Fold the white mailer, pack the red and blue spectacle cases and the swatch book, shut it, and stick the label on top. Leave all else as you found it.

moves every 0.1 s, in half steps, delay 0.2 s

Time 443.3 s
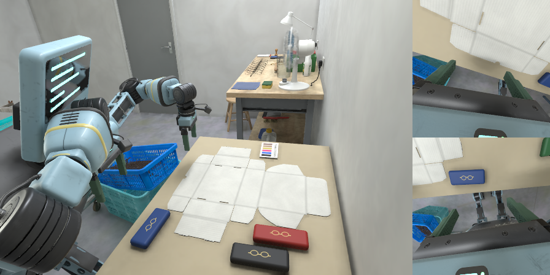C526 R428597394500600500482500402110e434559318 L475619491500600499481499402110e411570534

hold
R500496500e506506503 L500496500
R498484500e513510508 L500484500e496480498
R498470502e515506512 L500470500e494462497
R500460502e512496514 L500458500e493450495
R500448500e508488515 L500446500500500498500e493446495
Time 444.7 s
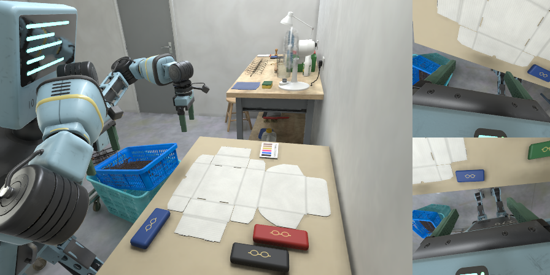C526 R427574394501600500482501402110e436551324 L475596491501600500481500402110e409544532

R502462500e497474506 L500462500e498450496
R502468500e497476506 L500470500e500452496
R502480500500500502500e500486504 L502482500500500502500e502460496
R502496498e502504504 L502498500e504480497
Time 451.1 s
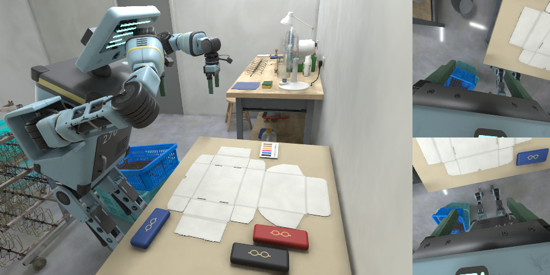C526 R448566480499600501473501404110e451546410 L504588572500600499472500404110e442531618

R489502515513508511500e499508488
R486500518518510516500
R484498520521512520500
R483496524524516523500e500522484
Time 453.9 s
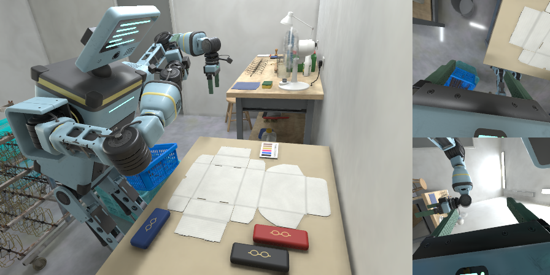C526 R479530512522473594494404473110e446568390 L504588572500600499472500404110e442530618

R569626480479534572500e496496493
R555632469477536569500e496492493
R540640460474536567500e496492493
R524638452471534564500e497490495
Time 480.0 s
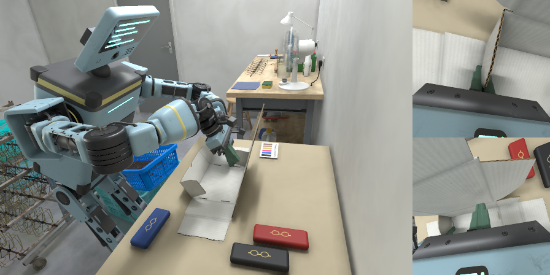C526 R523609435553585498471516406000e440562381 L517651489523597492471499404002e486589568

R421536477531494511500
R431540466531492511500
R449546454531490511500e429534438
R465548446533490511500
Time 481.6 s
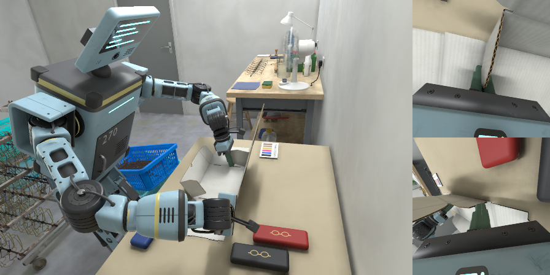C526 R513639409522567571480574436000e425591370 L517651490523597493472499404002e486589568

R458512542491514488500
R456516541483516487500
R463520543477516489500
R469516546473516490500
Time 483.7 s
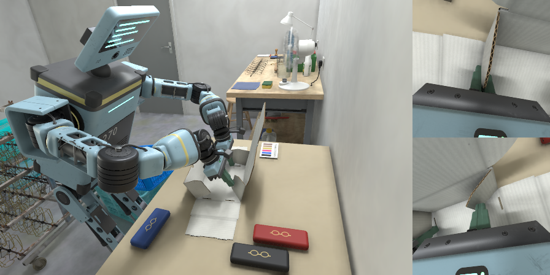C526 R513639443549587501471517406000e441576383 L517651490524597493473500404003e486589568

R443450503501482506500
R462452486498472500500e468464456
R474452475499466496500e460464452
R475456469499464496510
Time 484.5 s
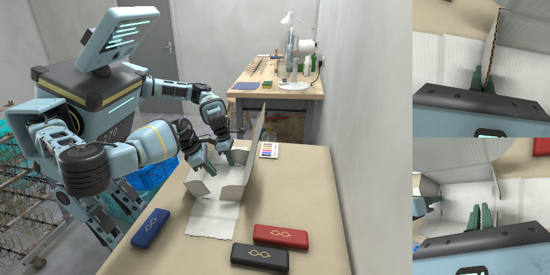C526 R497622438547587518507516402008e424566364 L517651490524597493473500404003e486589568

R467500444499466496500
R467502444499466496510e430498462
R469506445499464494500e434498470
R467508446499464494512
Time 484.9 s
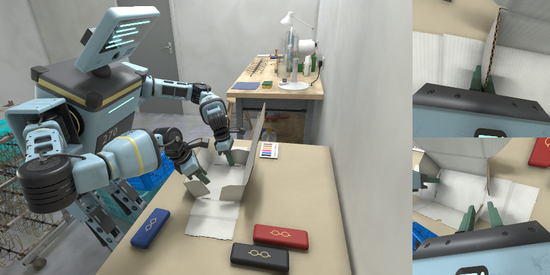C526 R489620426545585529533515407036e409566355 L517651490524597493473500404003e486589568

R466514448497464497500
R467518452497464495514
R467524454499464494500
R465530455499464494515
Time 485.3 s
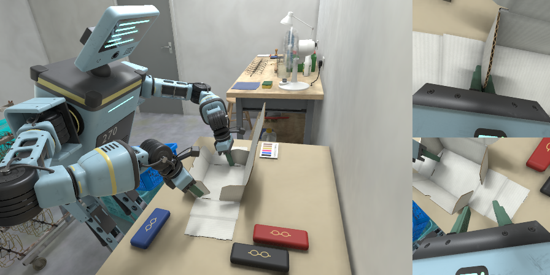C526 R481622415539584539557511418058e395568350 L517651490524597493473500404003e486589568

R464534457499464494500
R465536461497464495515
R465538463497464497500
R465540461499464496515
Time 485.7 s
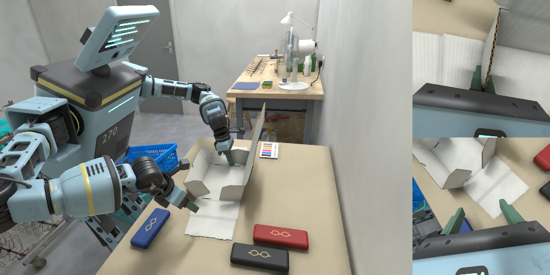C526 R473628406532582547577507436086e386571348 L517651490524597493473500404003e486589568

R465540461499464494500
R465536463499468494500
R481522478499480496500
R496508491
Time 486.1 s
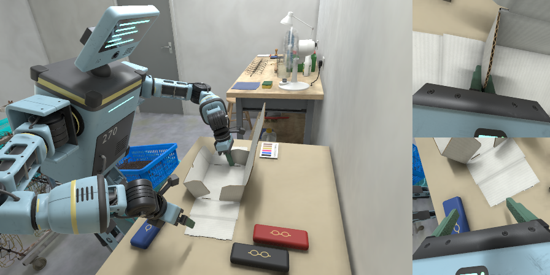C526 R465636397522582553591503458108e381574347 L517651490524597493473500404003e486589568

hold
hold
R515502495500494502500 L500512502493502504500
R528502490500490502500 L503498505483502506500
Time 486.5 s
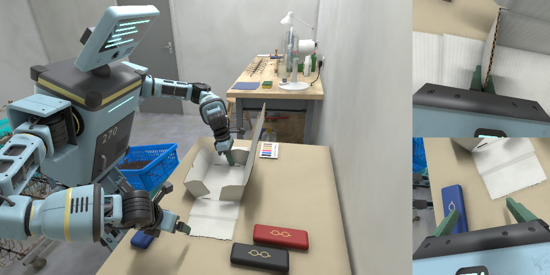C526 R463638395520582554593501464108e380574347 L517651490524597493473500404003e486589568

R535502490498490500500 L505488505475502506500
R532500497498490500500e538498506 L503484503473500506500
R524500523e532496505 L500490502482500504500
R517498547500498498500e524500505 L500498500
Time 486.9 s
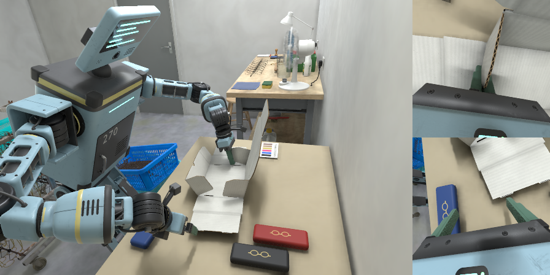C526 R470638394515582555596502471108e388575348 L518648491520596478472484405002e484590576

R513492550497502486500e504496501 L502500498500500498500
R512486542492504475500 L500506498505500497500
R509482539490508472500 L500510498512500497500
R510482543488512472500 L500512498516500496500
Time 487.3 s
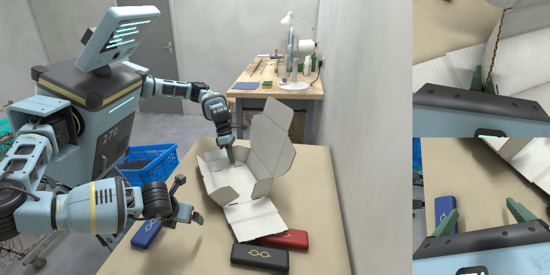C526 R473636403523582553595492470108e390574349 L518648491519595477472483406002e483590576

R509484547486514474500 L500512500518500496500
R506486554487516478500 L498516502520500496500e512492471
R505490560486516485500 L495528503518502496500
R504492565486518491500 L491542504518502500500
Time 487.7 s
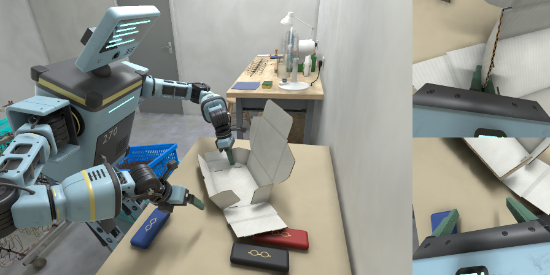C526 R475632414543580541588472463108e388573348 L518650490523596485473492404003e485589572

R505494567487518499500e568502520 L491542504
R506500564491518504500
R512502561493522506500
R519500555495526503500
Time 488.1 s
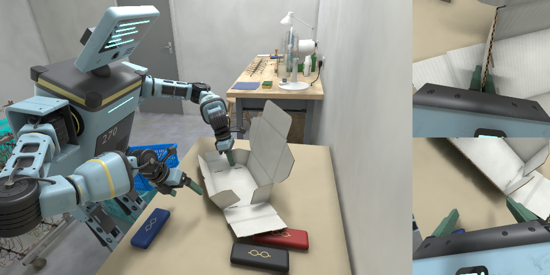C526 R475631428549582528583466455108e402574352 L518651490524597489473495404005e486589570

R544488531493522495500 L491540506511504502500
R569480505489518488490
R566480502487514480500e545496527
R545484510486510476500
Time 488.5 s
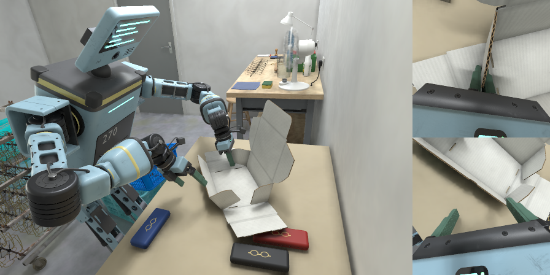C526 R483629435555582514573460444099e417576360 L518651490524597489473496404005e486589570

R523492509492506483500
hold
hold
hold
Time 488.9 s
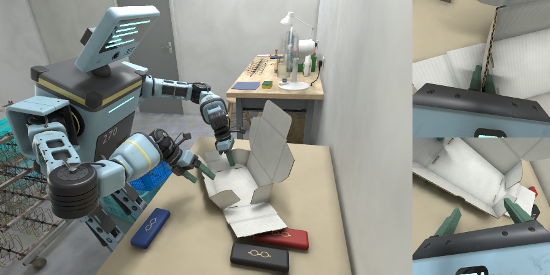C526 R489627437565576506565449443098e422576363 L518651490524597489473496404005e486589570

R509460494
R520426487500502502488
R537438481507508511500
R550474478513516522480
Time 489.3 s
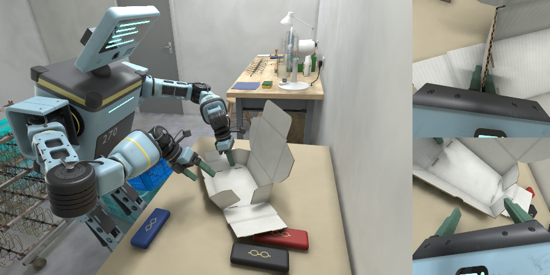C526 R490619436565576506565449443096e422572363 L518651490524597489473496404005e486589570

R562492474514520526500e525480519
R566500473514522526489e530484524
R568504473516522525500e530492526
R568506474516520525492
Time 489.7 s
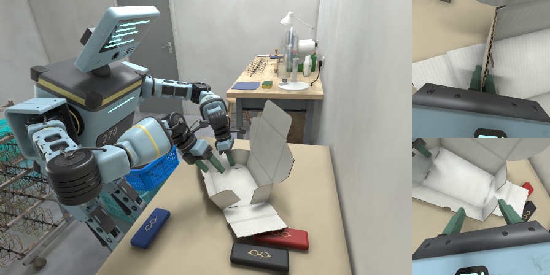C526 R502615431552585506563467430065e427567366 L518651490524597489473496404005e486589570

R568510476514520526500
R569514478514520524493
R569516480514522524500
R567520481514522524494
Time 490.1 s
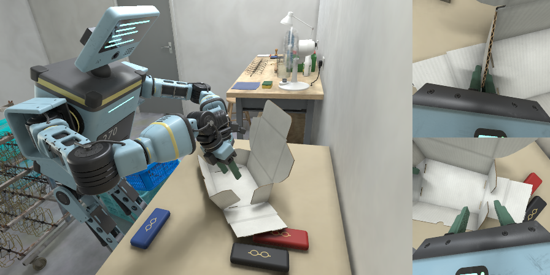C526 R516617426536593510556487418050e435568375 L518651490524597489473496404005e486589570

R562520484513518522500
R556518485511516520500
R545514490507514515500
R523510495504508507500
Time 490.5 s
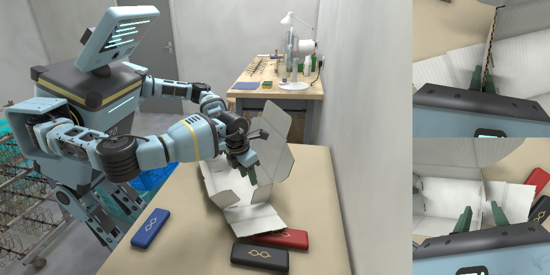C526 R529620423521597516545505411044e445570389 L518651490524597489473496404005e486589570

hold
hold
hold
R509520502500500502493 L494530508
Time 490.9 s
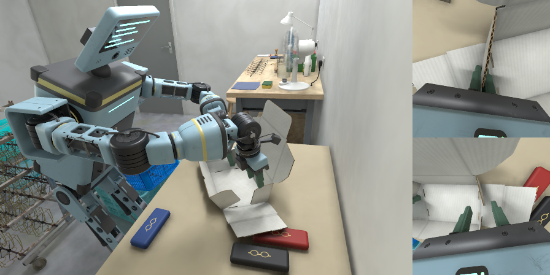C526 R532621422518597517542508410044e448571394 L518651490524597489473496404005e486589570

R513538505500498502486 L496520509
R514546507500498502500 L496516509
R512540506500498502492
R510542508500498502500
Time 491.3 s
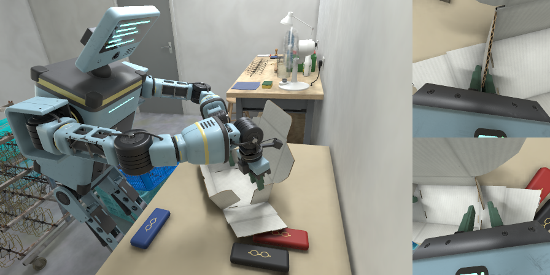C526 R534628423517597517543509410030e449574398 L518651490523597489473496404005e486589570

R510542506500498502500
R507526503
R502510502
hold
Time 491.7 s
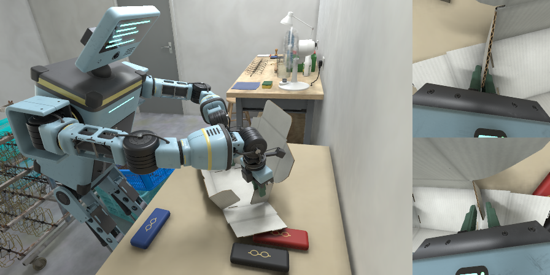C526 R536635424515597518544510411022e451577404 L518651490523597489473496404005e486589570

R500502500498500500478
hold
hold
hold
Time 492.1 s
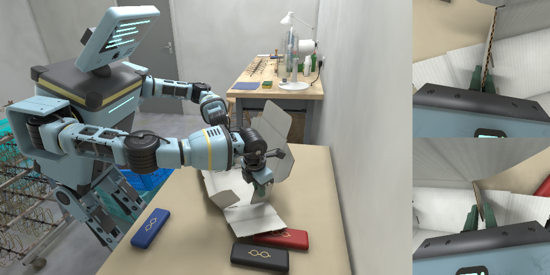C526 R536635424515597517544509411003e451577404 L518651490523597489473496404005e486589570

hold
hold
L497516507510502500510
L497516507510502500508
L498518511
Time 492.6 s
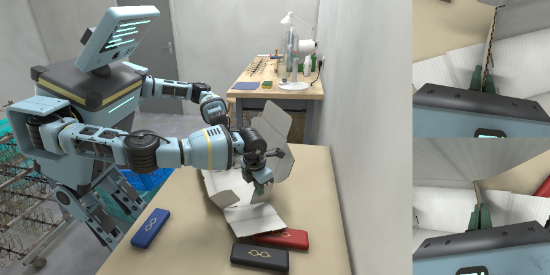C526 R536635425515597517545509411002e451577404 L518650490524597489472496404010e486589570

R503502497502502500500
R502504498501506496500
R496508501501514485500e476502438
R492512502501518477500
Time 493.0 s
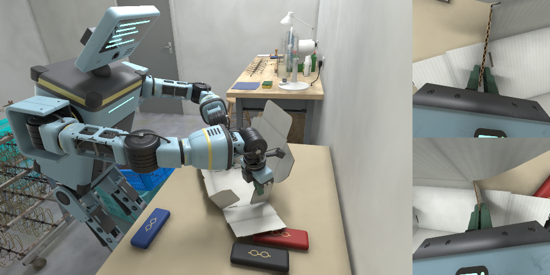C526 R535635425516597517544508411002e451577403 L518651490524597491472498404012e486589569

R488516501502522473500 L500518508505500503500
R488518501502526473500
R488520503502526473500
R488520503502524473500
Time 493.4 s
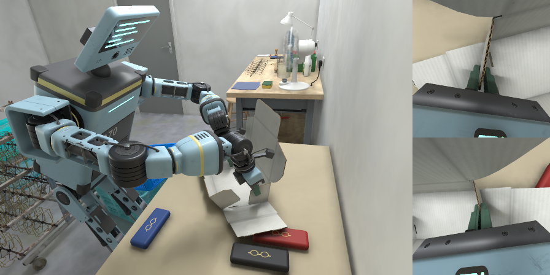C526 R533637426536592514531502405002e443579387 L518651490524597492472499404012e486589569

R494516499502516483500
hold
hold
R503510497499504504500 L501508506
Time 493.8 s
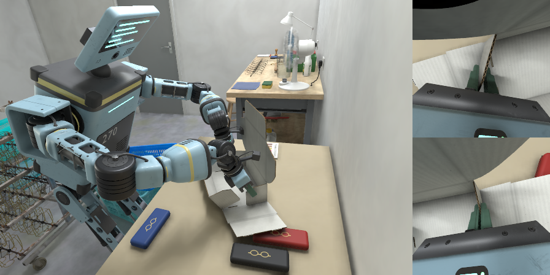C526 R531638427548587511522500402003e439580381 L518651490524597492471499404012e486589569

R504508499498504509500 L505502503502500502488
R504508499498502509500
L504500499
hold
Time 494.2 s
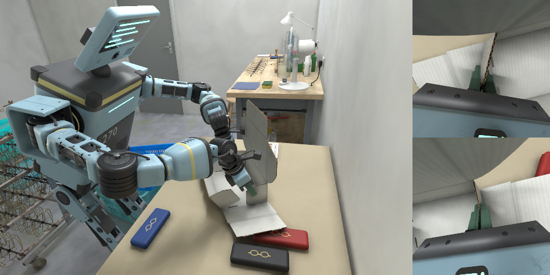C526 R532637427546588510521501402002e440580383 L518651491523597493472499404003e486588569

R500510498
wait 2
R471510500498514502500
R443510503498528502500
R430510508499532504500e482492473
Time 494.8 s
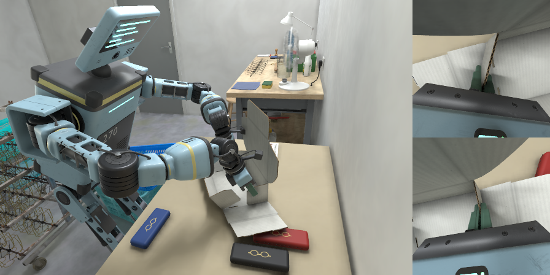C526 R531637427546588510519501402002e440579382 L519651491523597493472499404002e486588568

R431510511499530504500
R432508517499530504500
R433508519501530504500
R433508523501530504500
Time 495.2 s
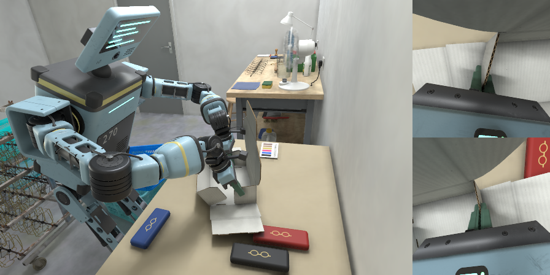C526 R517638429547588498496500400002e436579377 L518651490523597492472499404002e486589568

R438508526501530504500e503504505
R461508517501518504500
R483508508499506504500 L500502502
hold
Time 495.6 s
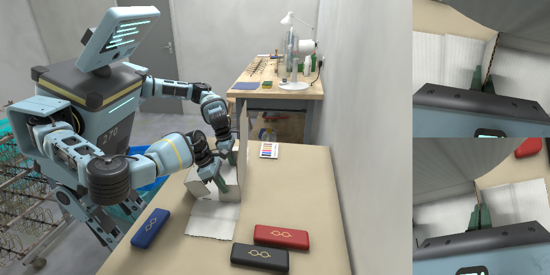C526 R505638434545588489474501403002e436579377 L519650490523597493472500404002e486588568

hold
L500520500
L500534500
L500538500
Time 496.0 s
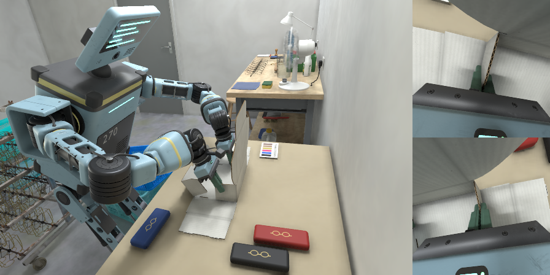C526 R504638434545588488473500404002e436579378 L518651490523597492471499404002e486589568

R498508500501500504524 L500538502
hold
hold
hold
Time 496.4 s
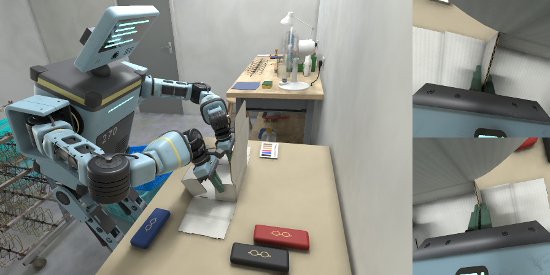C526 R504638434545589488473500404015e436580378 L518651490524597492471499404002e486589568

R502494500
R485460505
R467428507500498502500
R462434496499486504500
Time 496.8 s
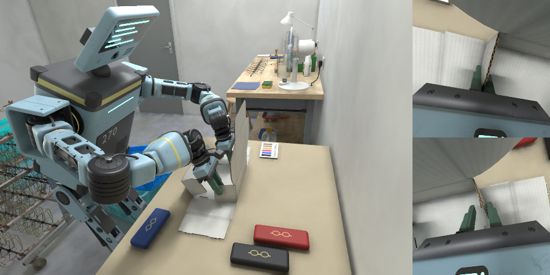C526 R503637434544589488473500404026e436578377 L518651490524597492471499404002e486589568

R468460478497476507507
R474480467496468509500e465472463
R476488464494464512508
R475492463494464512500
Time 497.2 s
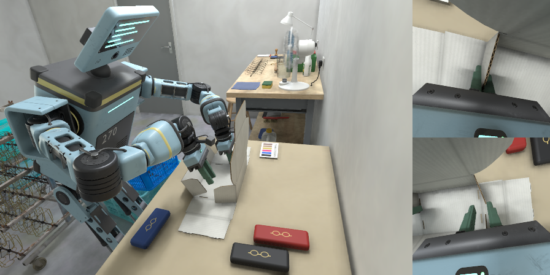C526 R494625432543590492485498401033e430572370 L518651490524597492471499404002e486589568

R477492462496464511504
R477492462496464511500
R478496464494464510504
R478500464494464510500
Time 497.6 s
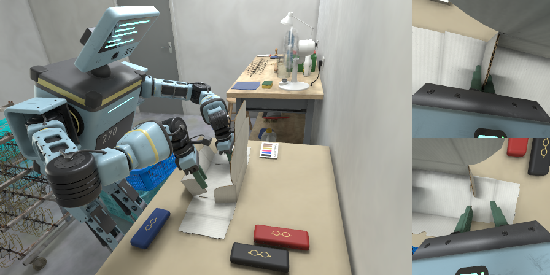C526 R488622424537593499513494401041e421569362 L518651490524597492471499404002e486589568

R478502464496464511503
R478506464496464511500
R480512466494464510503
R480516468494464510500
